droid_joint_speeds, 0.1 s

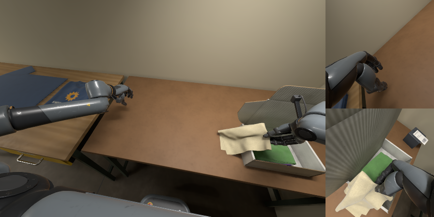R joints 37 113 -61 129 79 -57 128, 453 -424 148, 14 47 -87, 8 -88 -46, 0, tips 14 34 124, 24 50 125, 6 52 126, -13 48 121. L joints 34 87 -57 118 36 -33 59, 588 292 138, 16 -4 -99, -97 20 -16, 40, tips 17 -19 124, 26 -75 125, 6 -75 125, -15 -75 121. Torso joints 715. Base. Head 9 49. Camera 128 12 627, 65 10 -75, 15 -99 0

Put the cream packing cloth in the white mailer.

[-0.07, 0.04, -0.07, -0.21, 0.09, 0.17, -0.27, 1.00, 0.000, 0.000, 0.000, 0.000, 0.000, 0.000, 0.000, 0.000, 0.000, 0.000, 0.000, 0.000, 0.00, 0.00, 0.00, 0.00, 0.00, 0.00, 0.00, 0.58, 0.000, 0.000, 0.000, 0.000, 0.000, 0.000, 0.000, 0.000, 0.000, 0.000, 0.000, 0.000, 0.000, 0.000, 0.000, 0.00, 0.00, 0.00]
